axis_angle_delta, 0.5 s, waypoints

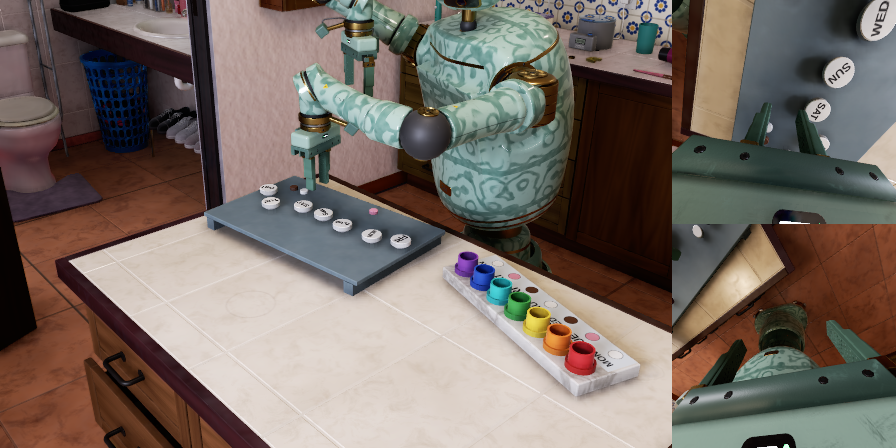R 355 -97 224, 0 0 -100, 0 -100 0, 110. L 523 94 84, -1 0 -100, 84 55 -1, 35. Base. Camera 974 1478 701, -30 -84 -44, -94 34 -1

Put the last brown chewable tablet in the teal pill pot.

right position: 0.0 0.0 0.0; rotation: 0.96 0.28 0.09 0.1
left position: 2.8 -8.2 -0.8; rotation: -0.70 -0.71 -0.12 0.5
base: 0.0 0.0 0.0
